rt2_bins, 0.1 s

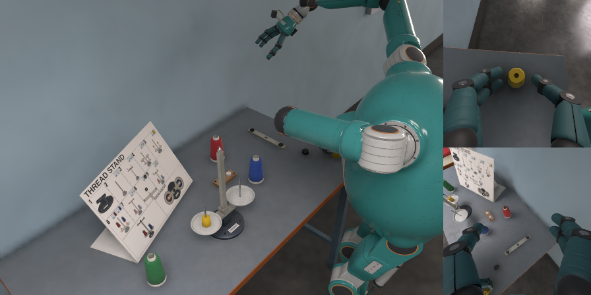R 541 -294 434, 57 43 -70, 60 -80 0, 114, tips 0 -66 146, 12 65 147, -12 65 146. L 212 -281 25, -18 -62 -76, -96 29 -1, 48, tips 0 33 146, 12 -32 147, -12 -32 146. Base. Camera 31 1092 1088, 37 -70 -61, -90 -43 -5

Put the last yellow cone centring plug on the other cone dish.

0 128 128 128 128 128 128 24 128 128 128 128 128 128 128 128 128 128 128 128 128 128 128 172 128 123 128 128 132 128 128 132 128 128 128 128
